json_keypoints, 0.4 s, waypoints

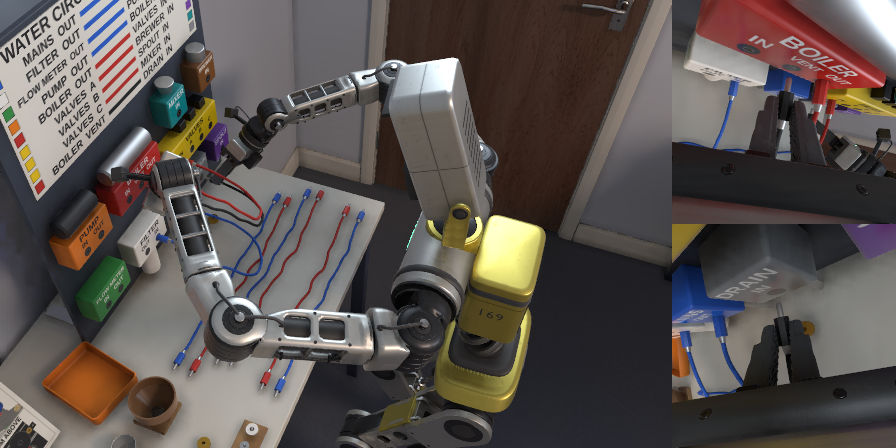R 617 -145 119, 52 43 -74, 0 -86 -50, 13. L 616 76 289, 53 -42 -73, 0 -87 50, 13. Base. Camera -33 853 1265, 22 -63 -75, -94 -35 2
{"right": {"points": [554.4, -196.5, 208.0, 616.7, -130.7, 127.6, 616.8, -158.9, 111.3]}, "left": {"points": [552.7, 126.5, 376.9, 616.2, 61.4, 297.0, 616.4, 89.7, 280.7]}, "base": [0.0, 0.0, 0.000]}

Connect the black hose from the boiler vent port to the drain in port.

{"right": {"points": [576.6, -197.3, 210.3, 635.9, -136.3, 125.1, 636.0, -153.6, 115.1]}, "left": {"points": [571.8, 128.4, 377.7, 635.6, 67.9, 295.5, 635.9, 85.2, 285.4]}, "base": [0.2, 0.0, 0.000]}
